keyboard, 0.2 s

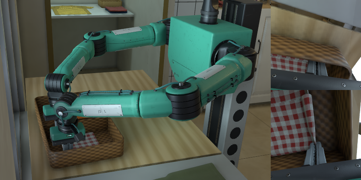R -262 700 1154, 4 99 -11, -92 -1 -40, 4. L -207 702 1016, -4 99 10, -92 0 -39, 2. Base. Camera 1490, 2 40 92, 100 -4 0

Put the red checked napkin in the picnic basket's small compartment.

R> s1 z13 L> r1 z15
